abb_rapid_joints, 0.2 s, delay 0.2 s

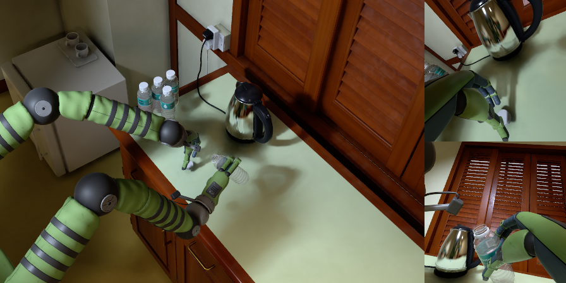R joints -28 67 -38 94 -7 -68 39, 857 -69 939, 74 45 -49, 59 -11 80, 48, tips 15 14 148, 23 77 144, 6 76 144. L joints -4 66 18 63 100 -55 -95, 826 99 842, -5 -3 -100, -87 -50 6, 48, tips 16 -10 146, 23 -72 144, 6 -73 143. Torso joints 450. Camera 161 -860 2317, 40 50 -76, 80 -60 3
T_ROB_R: MoveAbsJ [-28.3,66.8,-38.1,93.6,-6.7,-68.3,38.5], vmax, fine, tool0;
T_ROB_R: g_MoveTo 47.6;
T_ROB_R: Set_thumb [15.0,13.5,147.6];
T_ROB_R: Set_index [23.2,76.5,143.9];
T_ROB_R: Set_middle [5.6,75.7,143.9];
T_ROB_L: MoveAbsJ [-3.9,66.1,18.4,63.5,100.4,-54.7,-94.7], vmax, fine, tool0;
T_ROB_L: g_MoveTo 47.7;
T_ROB_L: Set_thumb [15.6,-9.7,146.1];
T_ROB_L: Set_index [23.1,-72.2,143.7];
T_ROB_L: Set_middle [5.9,-72.6,143.5];
Set_torso [450.0];

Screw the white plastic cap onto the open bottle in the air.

T_ROB_R: g_MoveTo 32.9;
T_ROB_R: Set_thumb [17.0,32.5,147.7];
T_ROB_R: Set_index [21.7,57.8,139.0];
T_ROB_R: Set_middle [5.4,66.7,141.5];
T_ROB_L: MoveAbsJ [-3.9,66.1,18.4,63.5,100.4,-54.6,-94.8], vmax, fine, tool0;
T_ROB_L: g_MoveTo 47.5;
T_ROB_L: Set_thumb [15.4,-9.3,145.9];
T_ROB_L: Set_index [23.1,-71.9,143.9];
T_ROB_L: Set_middle [5.9,-73.0,143.5];
